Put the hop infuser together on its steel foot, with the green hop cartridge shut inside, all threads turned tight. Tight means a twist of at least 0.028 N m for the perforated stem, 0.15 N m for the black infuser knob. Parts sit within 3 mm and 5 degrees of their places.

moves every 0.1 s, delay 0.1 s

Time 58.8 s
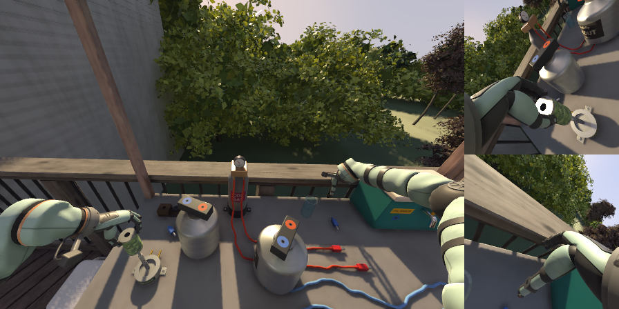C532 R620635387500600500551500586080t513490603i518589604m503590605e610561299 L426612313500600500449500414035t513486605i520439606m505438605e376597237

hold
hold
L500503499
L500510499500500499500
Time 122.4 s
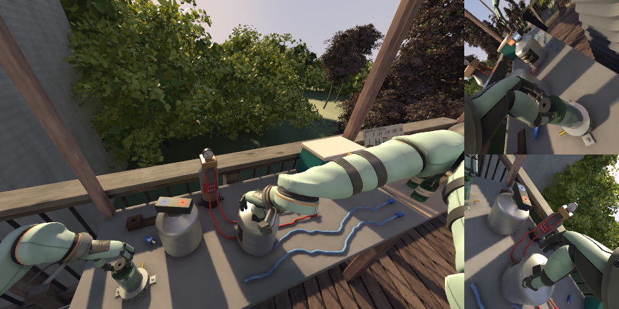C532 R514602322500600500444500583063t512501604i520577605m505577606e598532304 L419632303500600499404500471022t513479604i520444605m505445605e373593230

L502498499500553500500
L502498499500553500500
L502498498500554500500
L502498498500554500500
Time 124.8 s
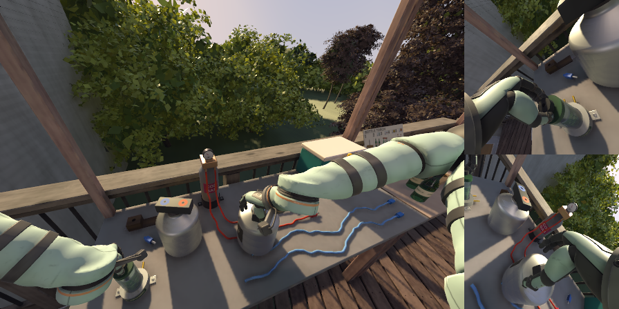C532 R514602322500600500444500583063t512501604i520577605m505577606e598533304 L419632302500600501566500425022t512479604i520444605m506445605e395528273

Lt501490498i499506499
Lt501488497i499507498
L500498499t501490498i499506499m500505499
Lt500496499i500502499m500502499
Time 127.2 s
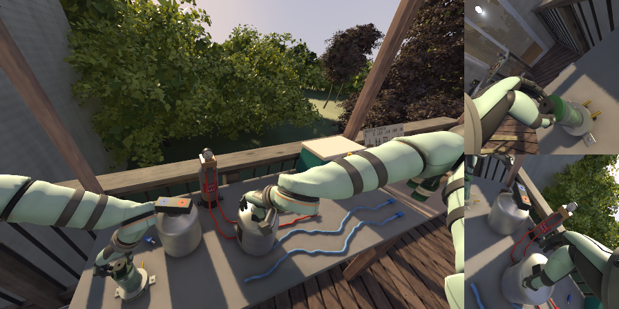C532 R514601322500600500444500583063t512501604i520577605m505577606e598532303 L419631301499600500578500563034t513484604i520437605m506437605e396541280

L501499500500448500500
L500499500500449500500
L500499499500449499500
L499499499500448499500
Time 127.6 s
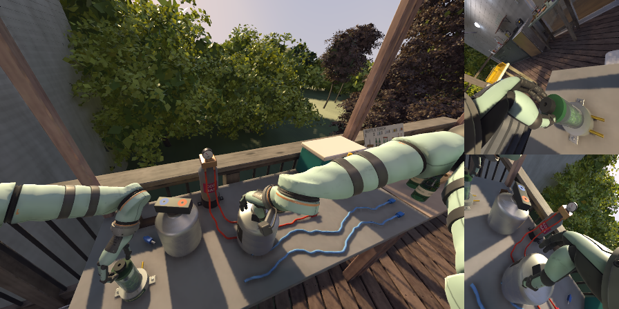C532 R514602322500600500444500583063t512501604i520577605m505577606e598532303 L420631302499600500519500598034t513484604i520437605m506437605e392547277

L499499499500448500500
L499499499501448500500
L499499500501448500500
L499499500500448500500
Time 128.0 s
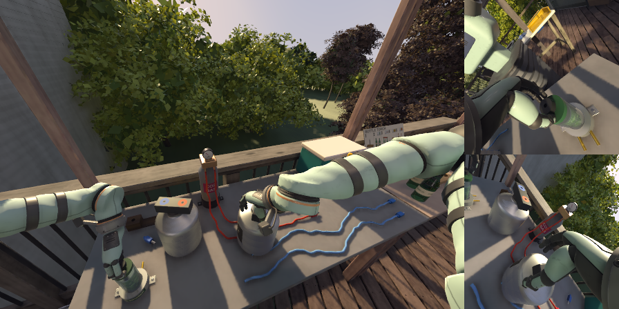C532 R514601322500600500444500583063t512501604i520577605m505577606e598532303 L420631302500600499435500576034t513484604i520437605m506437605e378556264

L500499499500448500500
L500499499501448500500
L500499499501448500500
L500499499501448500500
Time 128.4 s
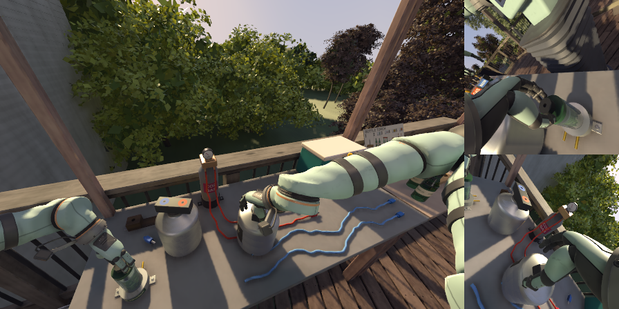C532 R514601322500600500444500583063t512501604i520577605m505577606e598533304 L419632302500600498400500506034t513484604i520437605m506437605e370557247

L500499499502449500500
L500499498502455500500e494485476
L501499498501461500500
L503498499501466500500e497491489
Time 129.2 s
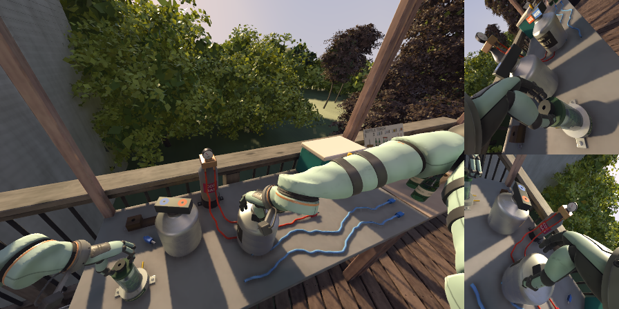C532 R514602322500600500444500583063t512501604i520577605m505577606e598532304 L420632303500600499437500422035t512485604i520437605m506437605e365564229

L496498498501489500500e505554476
L498498498501489500500e508545483
L501498499500490500500e510539489
L501499500500490500500e511536491
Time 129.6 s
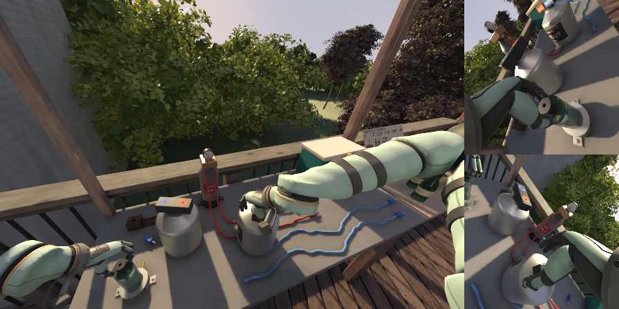C532 R514602322500600500444500583063t512501604i520577605m505577606e598532304 L419632302501600500451500413035t513484604i520437605m506437605e368584221

L500499500501490500500e513534493
L501499499501491501500e514531494
L501498499500491501500t500498500i500503500m500503500e514528496
L501498499500491500500t500496500i500505500m500505500e515526498
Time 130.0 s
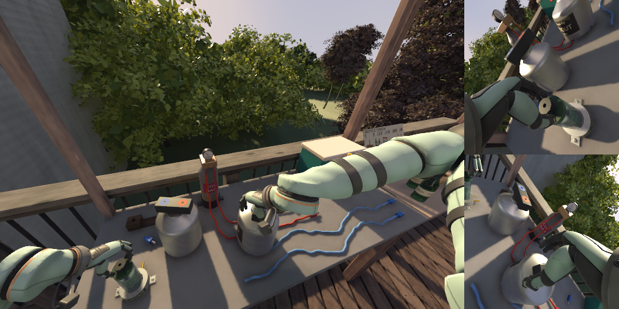C532 R514602322500600500444500583063t512501604i520577605m505577606e598532304 L419632303500600500464500407034t513484604i520438605m506438605e374598218

L501499499500491500500t500496500i500505500m500505500e514523498
Lt500496500i500505500m500505500e510516499
L501499499500504501500t500497500i500504500m500504500e506510500
L501499499500524501500t500501500i500501500m500501500e499500504
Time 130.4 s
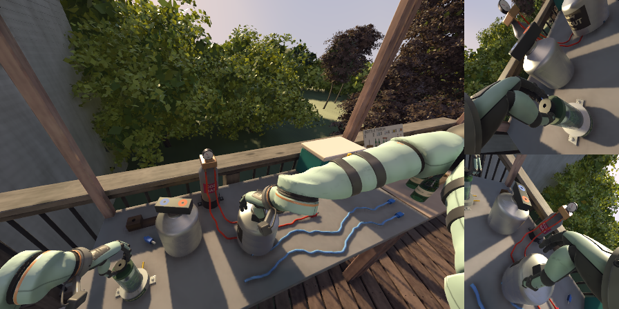C532 R514602322500600500444500583063t512501604i520577605m505577606e598532304 L419632303501600500471500404025t513480604i520443606m506443605e378605217

L501499499500543500500t500496499i499503499m500502499
L501499499500552499500t501490498i499505499m499504498
L500499499500553500500t501487497i499506498m499506497
L501498500500553500500
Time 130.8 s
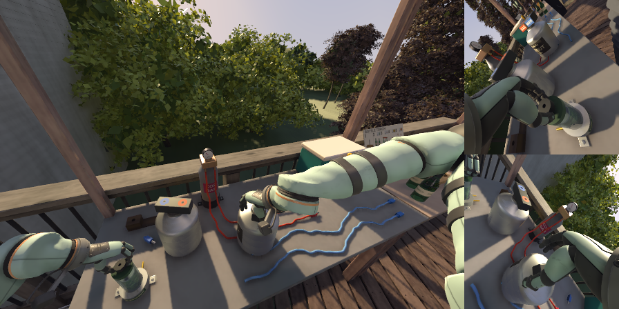C532 R514602322500600500444500583063t512501604i520577605m505577606e598532304 L419632302500600500414500449022t513479604i520444605m505444605e374597225

L502498500500553500500t501488497i499507498m500506498
L502498499500554500500
L501498499500554500500
L502498499500554500500
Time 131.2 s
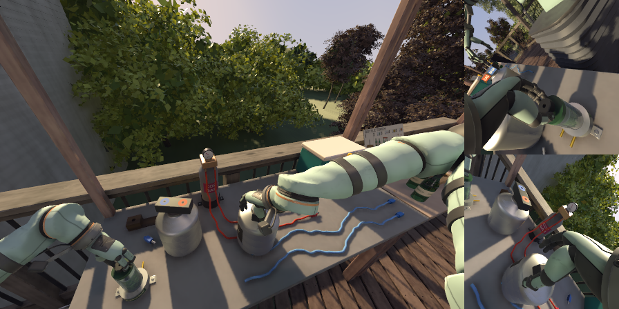C532 R514602322500600500444500583063t512501604i520577605m505577606e598532304 L419632302500600500404500527022t513479604i520444605m505445605e373586244

L502498499500553500500
L502498498500553501500
L502498498500554501500
L502498498500554501500
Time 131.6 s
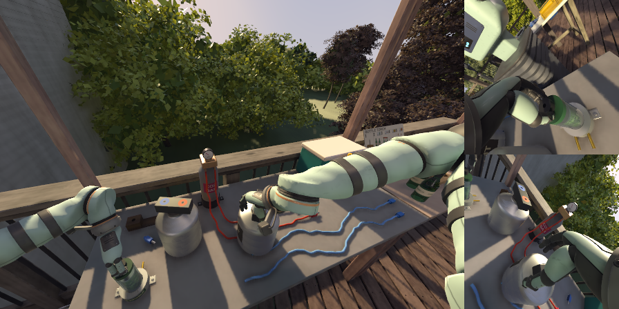C532 R514602322500600500444500583063t512501604i520577605m505577606e598532303 L420632302501600500453501588022t513479604i520444605m505445605e379574261

L501498498500554501500
L501498498501554501500
L501498498501554501500
L501498498500554501500e515477517
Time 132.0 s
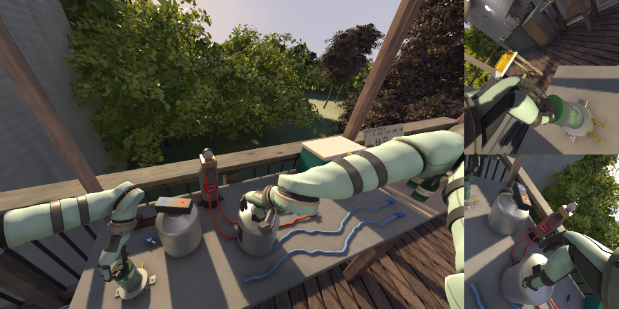C532 R514602322500600500444500583063t512501604i520577605m505577606e598532303 L419632301500600500531500595022t514479604i520444605m505445605e386562272

L501498498500554501500
L500498498500554500500t499488497m500505499
L500499498500555500500
L500498499501555500500
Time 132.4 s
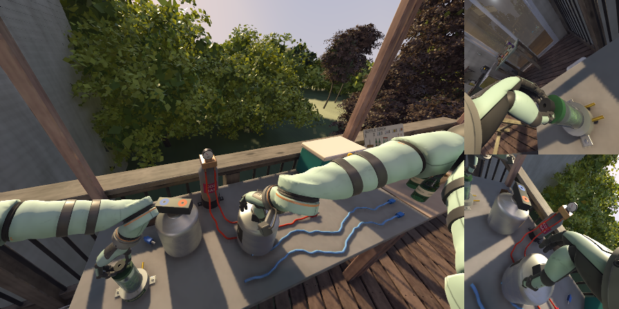C532 R514602322500600500444500583063t512501604i520577605m505577606e598532303 L419632301500600499590500543022t513479604i520444605m505445605e389552276

L500498499501554500500e496483494
L500499499501554500500
L500499499500551500500
L500498498500541500500
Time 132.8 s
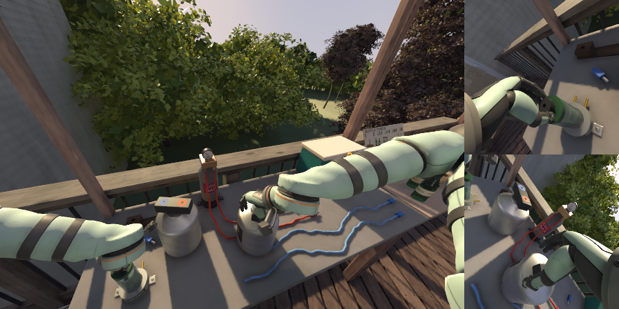C532 R514602322500600500444500583063t512501604i520577605m505577606e598532303 L419632302500600500596500473022t513479604i520444605m505445605e387546273

L500498498501531500500e490489486
L501499499501526499500e505475497
L504500500501525499500e532452515
L501498499500517500500e545451521
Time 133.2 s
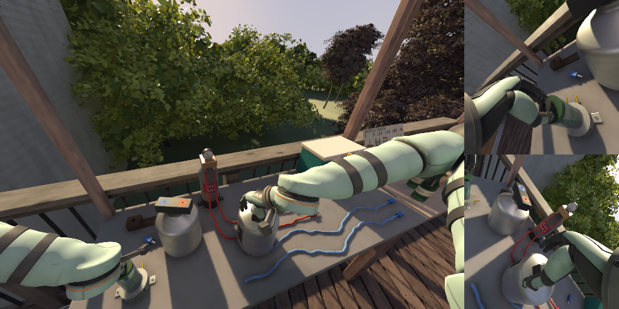C532 R514602322500600500444500583063t512501604i520577605m505577606e598532304 L419633302500600501570501429022t511478604i520444605m505445605e390533272

L499498498499507500500
L500498499
hold
hold
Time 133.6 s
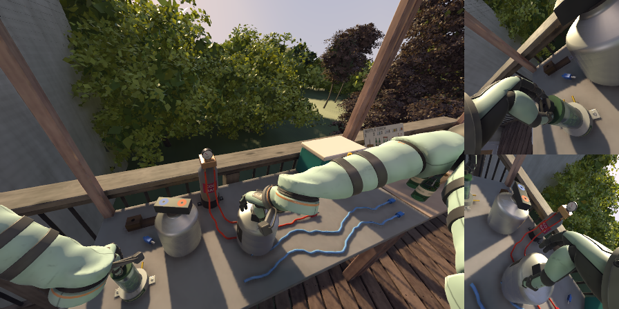C532 R514602322500600500444500583063t512501604i520577605m505577606e598532303 L418632302500600500565500424022t512478604i520444605m505445605e395526273

Lt500495499i500503499m500503499
Lt499500500i500499500m500499500
Lt500501500
Lt500502500i500499500m500498500
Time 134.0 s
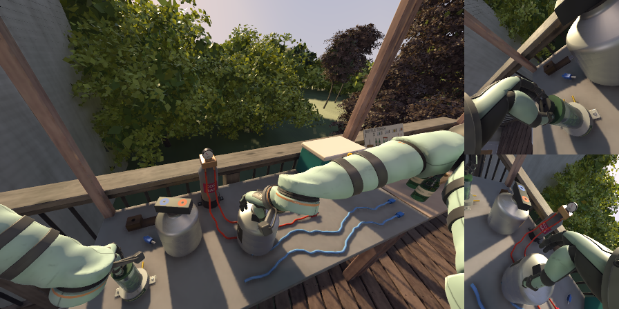C532 R514602322500600500444500583063t512501604i520577605m505577606e598532303 L419632302500600500566500424024t512480604i520442605m505443606e396526274

Lt500502500i500498500m500498500
Lt500503500i500497500m500497500
Lt500503500i500496500m500494500
hold
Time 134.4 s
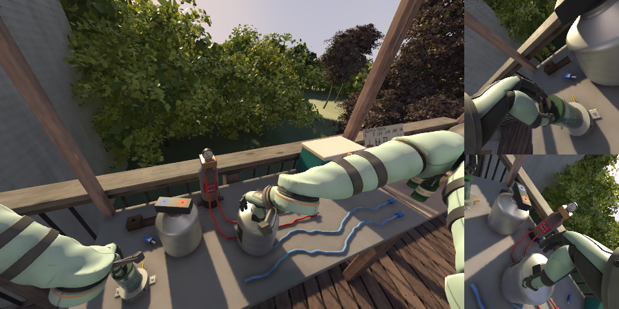C532 R514602322500600500444500583063t512501604i520577605m505577606e598532304 L419632302500600500566500424031t512482604i520439605m505440606e396526274

Lt501502500m500497500
hold
L500499499500499500500
L500499499500498500500
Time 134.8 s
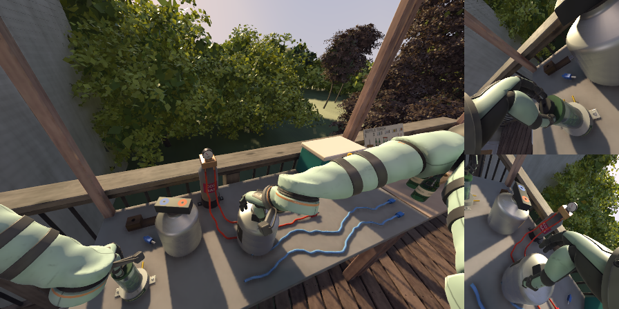C532 R514602322500600500444500583063t512501604i520577605m505577606e598532304 L419632302500600500566500425035t513484604i520438605m505437606e396526274

L500498499500485500500e501508504
L501498499500464500500
L501499498500451500500
L501499498500448500500
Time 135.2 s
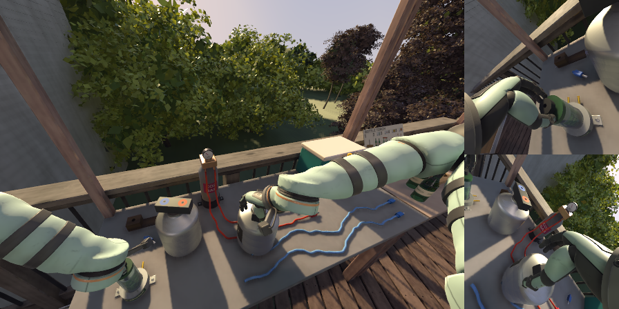C532 R514602322500600500444500583063t512501604i520577605m505577606e598532304 L419632302500600500593500463035t513484604i520438605m505437606e398530278

L502499499500448500500
L501499499500448500500
L501499498500448500500
L500499498500448500500
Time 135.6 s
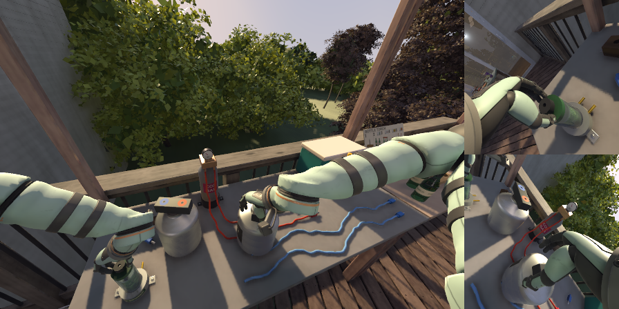C532 R514602322500600500444500583063t512501604i520577605m505577606e598532303 L419632301500600501595500531035t513484604i520438605m505437606e399536280

L500499499499448500500
L501499499500448500500
L501499499500449500500
L500499500500449499500
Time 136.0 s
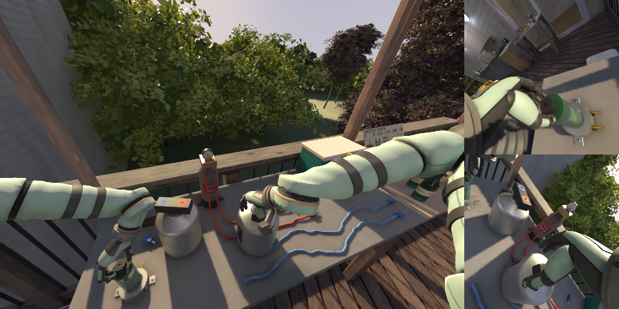C532 R514602322500600500444500583063t512501604i520577605m505577606e598532303 L420632301499600500534501594035t513484604i520438605m505437606e393546278

L499499500500448500500
L499499499500448500500
L499499499501448500500
L499499499501448500500
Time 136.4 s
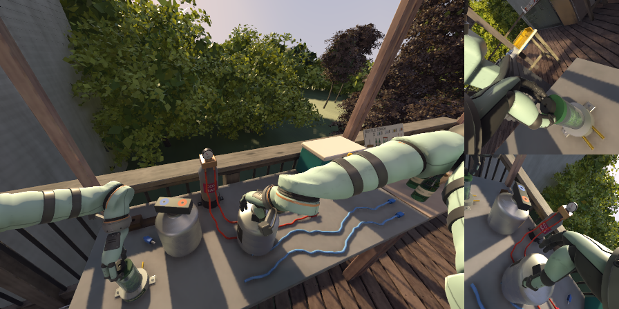C532 R514602322500600500444500583063t512501604i520577605m505577606e598532303 L420632302499600499457500590035t513484604i520438605m505437606e383553269

L500499499501448500500
L500499500501448500500
L500499500501448499500
L499499499501448499500
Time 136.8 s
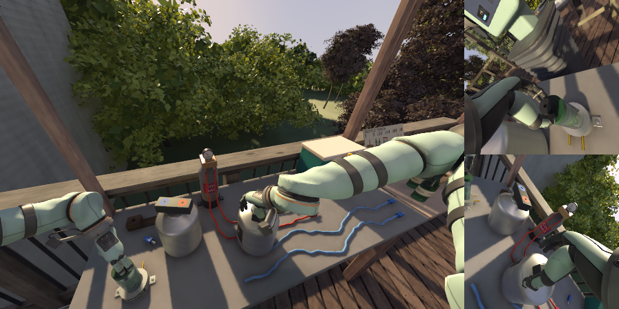C532 R514602322500600500444500583063t512501604i520577605m505577606e598532303 L420632302500600499405500532035t513484604i520438605m505437606e372557253

L499499499501448500500
L500499498501448500500
L501499498501453500500
L501499499501461500500
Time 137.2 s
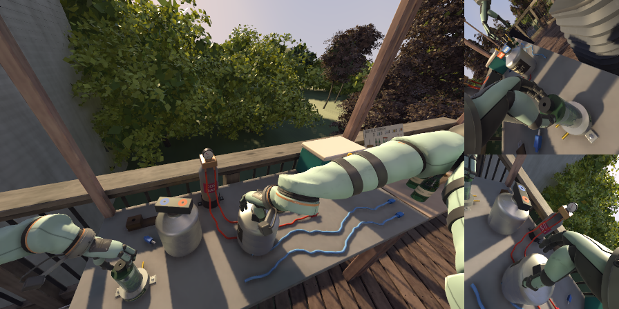C532 R514602322500600500444500583063t512501604i520577605m505577606e598532304 L419632303500600499410499457035t513484604i520438605m505437606e367553239

L501498499501465500500
Re500499500 L505498498500473499500e497503489
Re499498500 L506498498500482498500e494529481
L505499499501489500500e495551476
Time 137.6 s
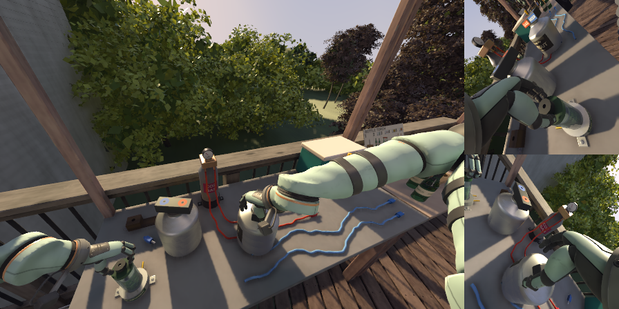C532 R514602322500600500444500583063t512501604i520577605m505577606e598532303 L420632302501600499434500425035t513484604i520438605m505437606e365556232

Re501503501 L500499499501490500500e499561472
L497498499501488500500e504556475
L497498499501488500500e507547480
L499498500501490500500e510542486
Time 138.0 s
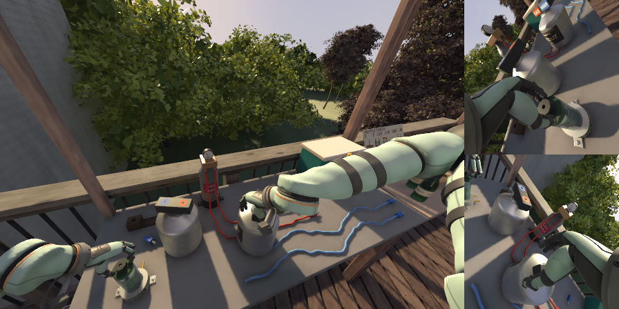C532 R514602322500600500444500583063t512501604i520577605m505577606e598533304 L419632302501600500447500415035t513485604i520438605m505437606e367579222

L500499500500490501500e512540490
L501498499500490501500e513536493
L501498499500490500500e514532494
L500499499500490500500t500497500i500503500m500504499e515529495
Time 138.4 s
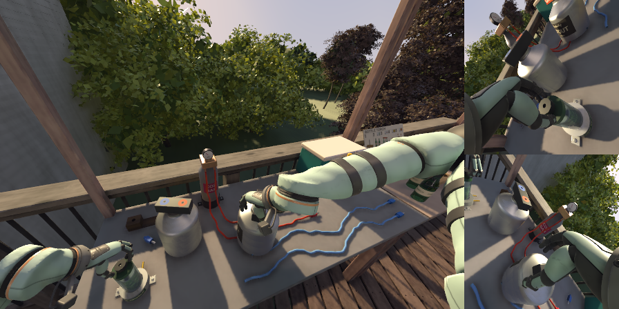C532 R514602322500600500444500583063t512501604i520577605m505577606e598533304 L419632302501600500461500408035t513485604i520438605m505437606e372595218

L501499499501491501500t500492500i500508500m500509499e515526497
L501499499500492501500i500506500m500506500e514524499
Lt501489498i499505499m500504499
L501498499500503500500t502477492i498511496m500510495e506509500
